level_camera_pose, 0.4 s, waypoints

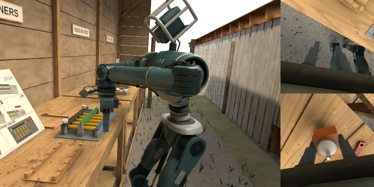R -286 353 1624, 0 100 0, 68 0 73, 49. L -116 291 749, 0 100 0, -19 0 98, 36. Base. Camera 421, 1 20 98, 100 -6 0
R429588656500600500568500573049 L471573437500600500481500598036 B500500500

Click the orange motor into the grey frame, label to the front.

R427572641498600499533502594040 L449574455501600500478500598036
